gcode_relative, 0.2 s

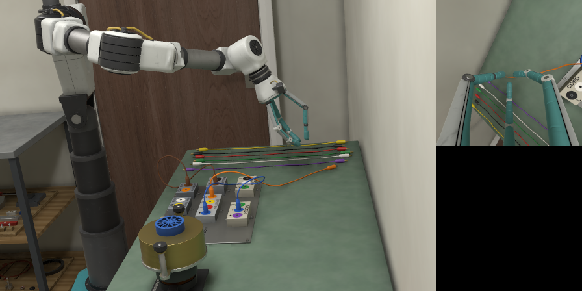R 699 -342 126, 44 -7 -90, -88 14 -45, 22, tips 0 -17 200, 15 8 200, -15 9 200. Base. Camera 516 -1955 664, -3 95 -31, 99 0 -11

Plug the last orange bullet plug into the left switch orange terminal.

G91 G1 X21.1 Y9.3 Z-18.1 A-0.6 B-7.1 C11.8 S21.8
